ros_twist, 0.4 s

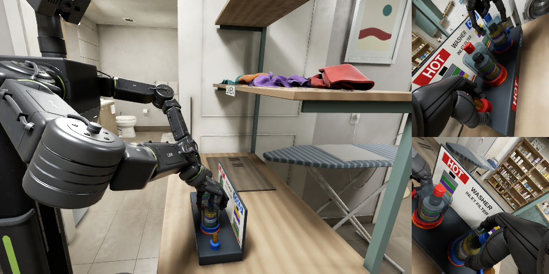R 503 -201 116, -1 0 -100, 100 4 -1, 54, tips 14 6 105, 20 73 105, 4 72 106, -9 36 47, -18 35 43. L 514 -4 53, -1 0 -100, -72 70 0, 24, tips 12 -20 104, 20 -56 105, 5 -58 106, -9 -36 47, -18 -35 43. Base. Camera 366 -721 493, 21 94 -27, 98 -21 2

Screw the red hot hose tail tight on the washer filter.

right_twist: {linear: {x: -0.001, y: -0.002, z: -0.001}, angular: {x: -0.01, y: 0.01, z: 1.56}}
right_gripper: {position: 0.070}
right_thumb: {thumb_x: -0.001, thumb_y: -0.020, thumb_z: 0.000}
right_index: {index_x: 0.000, index_y: 0.024, index_z: 0.000}
right_middle: {middle_x: 0.001, middle_y: 0.022, middle_z: 0.000}
right_ring: {ring_x: 0.000, ring_y: -0.003, ring_z: 0.008}
right_little: {little_x: -0.001, little_y: -0.003, little_z: 0.007}
left_twist: {linear: {x: 0.001, y: 0.001, z: 0.001}, angular: {x: 0.01, y: -0.01, z: 0.61}}
left_gripper: {position: 0.040}
left_thumb: {thumb_x: 0.002, thumb_y: 0.020, thumb_z: 0.000}
left_index: {index_x: 0.000, index_y: -0.021, index_z: 0.000}
left_middle: {middle_x: 0.000, middle_y: -0.022, middle_z: 0.001}
left_ring: {ring_x: 0.000, ring_y: 0.005, ring_z: 0.013}
left_little: {little_x: -0.002, little_y: 0.003, little_z: 0.010}
cmd_vel: {linear: {x: 0.000, y: 0.000}, angular: {z: 0.000}}
